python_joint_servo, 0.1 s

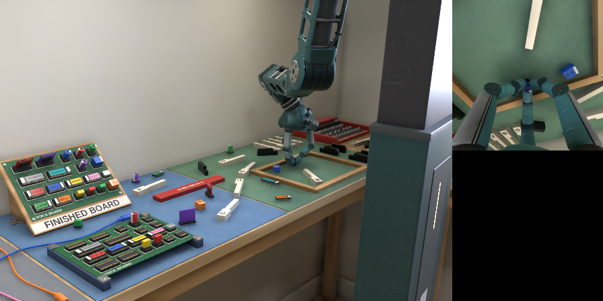R joints 39 9 76 -38 -99 -72, 289 -252 25, 0 0 -100, 85 52 0, 7, tips 0 -12 152, 10 6 152, -10 6 152. Torso joints 811. Base. Camera -404 1022 469, 57 -77 -28, -80 -60 2
arm.servo_j([0.674, 0.154, 1.335, -0.659, -1.728, -1.251])
arm.gripper.move(0.007)
arm.move_thumb(0.000, -0.012, 0.152)
arm.move_index(0.010, 0.006, 0.152)
arm.move_middle(-0.010, 0.006, 0.152)
torso.move(0.811)
base.move(0.000, 0.000, 0.000)

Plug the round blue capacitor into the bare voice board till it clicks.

arm.servo_j([0.677, 0.154, 1.347, -0.661, -1.736, -1.260])
arm.gripper.move(0.011)
arm.move_thumb(0.000, 0.007, 0.141)
arm.move_index(-0.015, -0.009, 0.133)
arm.move_middle(0.015, -0.009, 0.133)
